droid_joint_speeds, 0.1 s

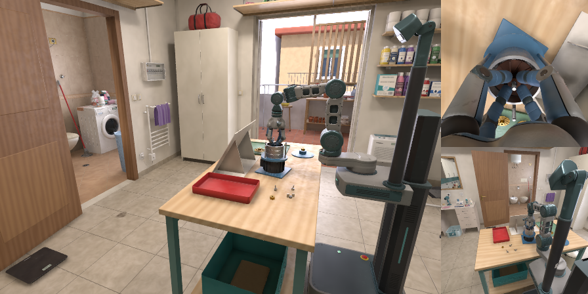R joints -11 10 -5 113 1 71 27, 521 35 179, 1 0 -100, 89 -45 1, 18, tips 0 -19 157, 18 0 157, 0 19 157, -20 0 157. Torso joints 580. Base. Camera 291 1435 585, 36 -88 -29, -93 -38 -1

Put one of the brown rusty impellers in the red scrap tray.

[0.01, 0.00, -0.05, -0.02, 0.00, 0.07, -0.01, 0.99, 0.000, 0.007, -0.010, -0.015, 0.000, -0.005, 0.000, -0.015, -0.014, 0.000, 0.000, 0.000, 0.000, 0.000, 0.000, 0.00]
